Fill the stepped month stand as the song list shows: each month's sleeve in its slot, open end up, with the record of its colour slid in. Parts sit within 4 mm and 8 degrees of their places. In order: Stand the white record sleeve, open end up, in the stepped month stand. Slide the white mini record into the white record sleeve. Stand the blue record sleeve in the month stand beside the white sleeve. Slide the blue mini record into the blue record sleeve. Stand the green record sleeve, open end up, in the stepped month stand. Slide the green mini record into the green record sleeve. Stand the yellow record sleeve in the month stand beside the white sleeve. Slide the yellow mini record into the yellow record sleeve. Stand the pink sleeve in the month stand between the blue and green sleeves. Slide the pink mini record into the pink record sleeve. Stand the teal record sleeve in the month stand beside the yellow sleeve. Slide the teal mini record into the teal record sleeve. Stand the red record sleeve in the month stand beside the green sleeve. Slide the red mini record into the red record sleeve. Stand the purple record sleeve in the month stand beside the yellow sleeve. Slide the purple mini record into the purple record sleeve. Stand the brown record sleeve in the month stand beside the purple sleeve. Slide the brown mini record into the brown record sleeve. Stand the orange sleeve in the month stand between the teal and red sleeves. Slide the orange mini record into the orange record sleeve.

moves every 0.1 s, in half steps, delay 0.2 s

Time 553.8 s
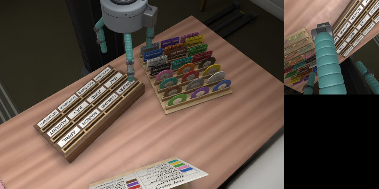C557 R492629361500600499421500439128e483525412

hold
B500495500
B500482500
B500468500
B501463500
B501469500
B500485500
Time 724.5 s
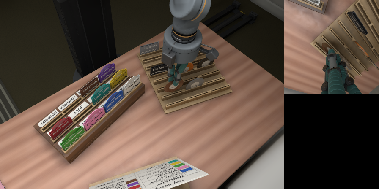C557 R528661369500600500463501593006e507542401

R442422501502486501500
R419444502502486501500
R404468503502486501500
R399490503502486501500
R399504503502486501500
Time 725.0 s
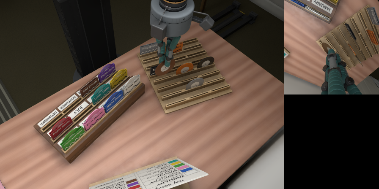C557 R516639369500600499451501587006e494527409

R399510503502486501500
R399512503500486500500
R399514505500486500500
R399516503500486500500
R399522503502488501500
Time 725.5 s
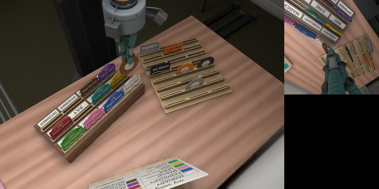C557 R488639370501600500440501580006e477522409

R404528503501488503500
R416540503499486502500
R431550504500486500500
R457548502500488500500
R481536500500492500500
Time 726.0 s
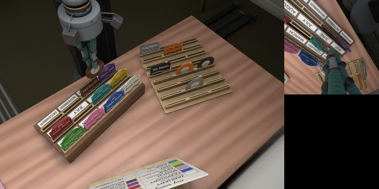C557 R462646371501600500430501571006e460523403

R496518501499496502500
hold
R502500501
hold
hold
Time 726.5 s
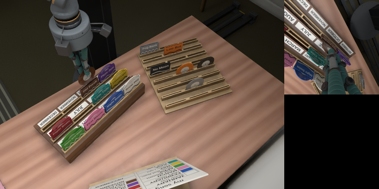C557 R456654371500600500426500567006e456527397

R498502499
R497502497
R497504497
R498508499
R500510500
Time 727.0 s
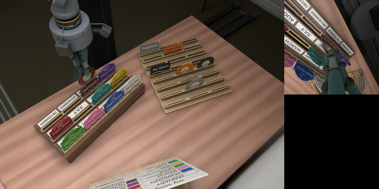C557 R455655371500600500426500567006e456528397

R502512501
R500522500
R500532500
R500540500
R500542500
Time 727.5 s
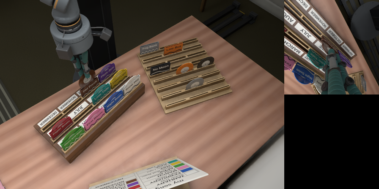C557 R455658371500600500425500567006e456530394

R500536500
R500524500
R500512500
R500504500
hold
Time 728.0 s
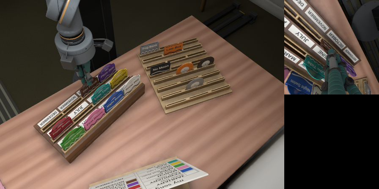C557 R455668371500600500426500567006e455538388

hold
R500502500500500500520
hold
hold
hold
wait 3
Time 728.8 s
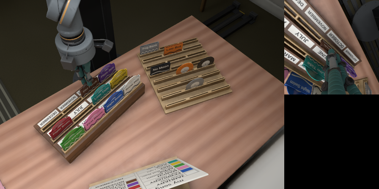C557 R455669371500600500426500567006e455538387

hold
hold
hold
R500494500
R500478500
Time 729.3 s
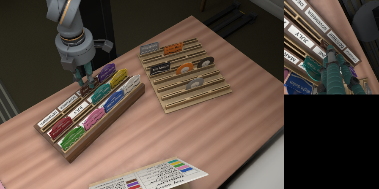C557 R455669371500600500426500567026e455538387

R510462508500502500500
R535448523500506500500
R561448538500508500500
R580468551502512501500
R590488557502516501500
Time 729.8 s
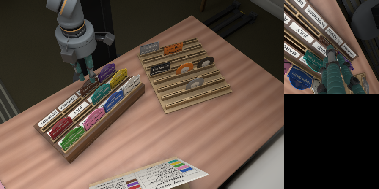C557 R458661373500600499427501568026e458531393

R592502557500516500500
R590506559500514500500
R589508561502516501500
R592510559502516501500
R592510557500516500500
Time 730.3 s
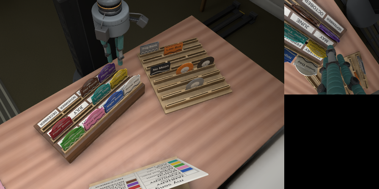C557 R482657388500600499437501577026e479526403

R590510559501516498500
R590510559500516500500
R588510558500516500500
R591510555500516500500
R590516552500516500500
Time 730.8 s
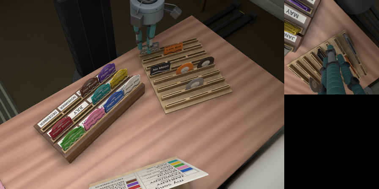C557 R507660404500600500449500586026e502528413

R584526550500514500500
R571530539500514500500
R543528521500512500500
R521520507501508498500e516522516
R507508498
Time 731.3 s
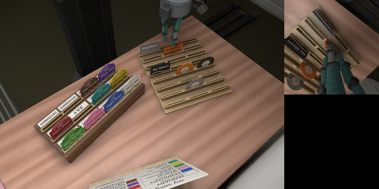C557 R529667419499600500462500593026e524535425

hold
hold
hold
R501500498
hold
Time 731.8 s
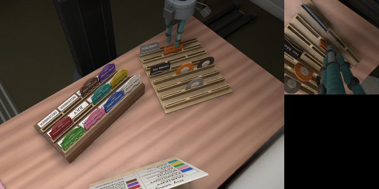C557 R532670420500600500466500594026e526538427

R500506500
R499514497
R499524497
R498534499
R497532501
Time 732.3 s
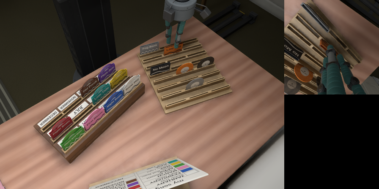C557 R532671420500600500466500594026e526539427

R499520502
R500510500
hold
hold
R500500500500500500485
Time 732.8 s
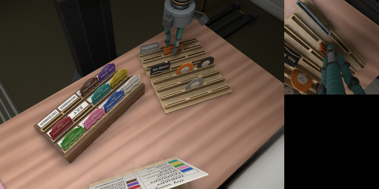C557 R532678420500600500466500594026e526546427

hold
hold
hold
hold
hold
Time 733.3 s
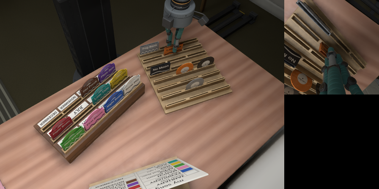C557 R532678420500600500466500594014e526546427

R500500500500500500496
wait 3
R498498499
R498488499
R500474500e492478512
R490454492499498502500e476460526
R477436481499496502500
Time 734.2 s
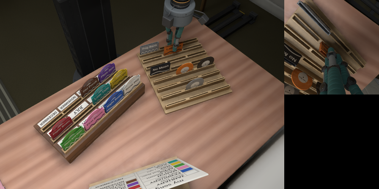C557 R532676420500600500466500594013e526545427

R458438462499494502500
R441450444499490502500
R430462433501488503500
R428466433501490503500
R430468433499490502500
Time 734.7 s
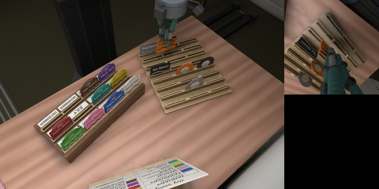C557 R521661410499600499460501592013e515533429

R428468433497490501500
R429468431497490501500
R429470431499490502500
R429470431499490502500
R428470433499490502500
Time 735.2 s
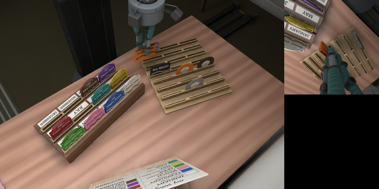C557 R501652391499600498451501587013e497527420

R428470433497488501500
R430470433497490501500
R431468431499490502500
R429470431499490502500
R429474431497490501500
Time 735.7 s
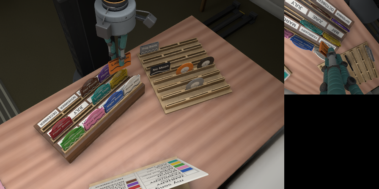C557 R481644373497600497442501582013e483525413

R426476432497490501500
R426492432497490501500
R429514431497490501500
R442544442497490501500
R457572458497488501500
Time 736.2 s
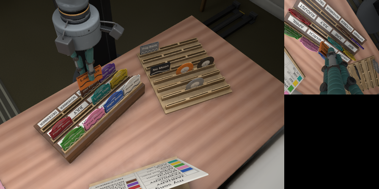C557 R461639354496600496434500576013e469527404

R476588477495488502500
R491590490495490502500
R501572498497492501500
R504548499497494501500
R502524501497496501500
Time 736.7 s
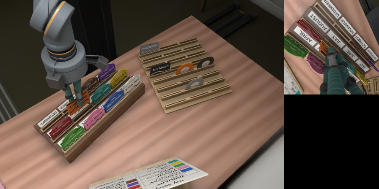C557 R453659346495600495427500568013e461541390

hold
R501500503
hold
hold
R500506500
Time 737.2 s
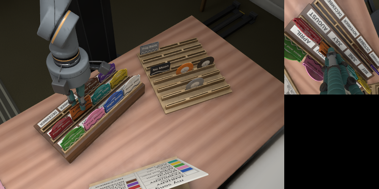C557 R453664346495600493425501567013e462545388

R500512500
R499512502501500498500
R501512503
R501510503
R502510501503500499500
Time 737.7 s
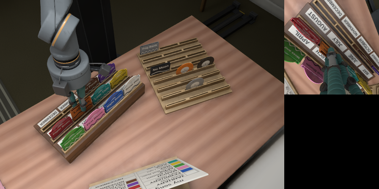C557 R453666346496600494425501567013e461546387

R500512500506500496500
R499514497506500494500
R499512497506500494500
R499508497504500495500
R500506500
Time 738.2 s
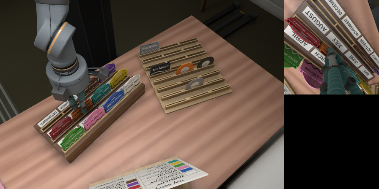C557 R453669346499600498426500567013e459549385

R500502500
hold
hold
R500502500502500501512
hold
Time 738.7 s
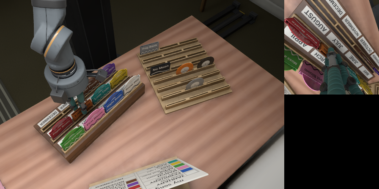C557 R453670345500600499425501567013e458551383

hold
hold
R500494500
R500480500
R500460500
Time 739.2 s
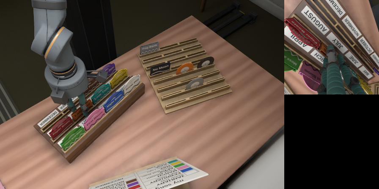C557 R453670345500600500425500567025e458551383

R504432501500504500500
R514412509500508500500
R535412521500510500500
R555426530500512500500
R575454541502514501500
